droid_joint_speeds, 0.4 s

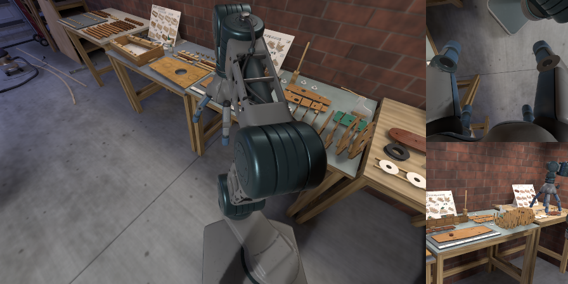R joints -33 23 -20 103 1 98 -81, 417 126 283, 0 0 -100, 0 100 0, 160, tips 0 -93 158, 93 0 158, 0 93 158, -93 0 158. Torso joints 580. Base. Head 0 52. Camera 15 162 665, 62 0 -78, 0 -100 0

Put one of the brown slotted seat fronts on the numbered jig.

[0.00, 0.00, 0.00, 0.00, 0.00, 0.00, 0.00, 0.00, 0.000, 0.000, 0.000, 0.000, 0.000, 0.000, 0.000, 0.000, 0.000, 0.000, 0.000, 0.000, 0.000, 0.292, 0.026, 0.471, 0.00, 0.00]
